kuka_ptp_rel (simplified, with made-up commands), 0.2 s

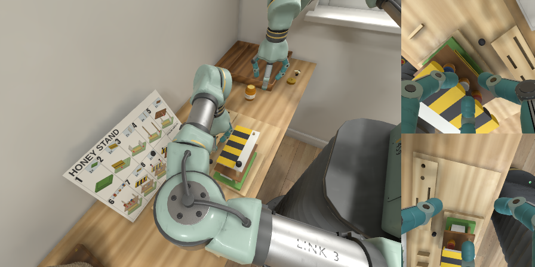R joints 115 45 -109 109 -105 102 45, 465 -230 282, 0 0 -100, -96 28 0, 69, tips 0 -42 147, 37 22 146, -37 21 147. L joints 94 20 -92 92 -121 109 28, 513 61 215, -1 0 -100, 99 -14 -1, 28, tips 0 22 147, 19 -11 146, -19 -11 147. Torso joints 365. Base. Camera 328 350 728, 39 -46 -80, -84 -54 -10

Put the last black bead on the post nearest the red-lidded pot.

R: GRIP(69.9)
L: PTP_REL {A1 -3.98, A2 -2.21, A3 -0.80, A4 -5.92, A5 -1.74, A6 -3.23, A7 1.60}
L: GRIP(28.6)
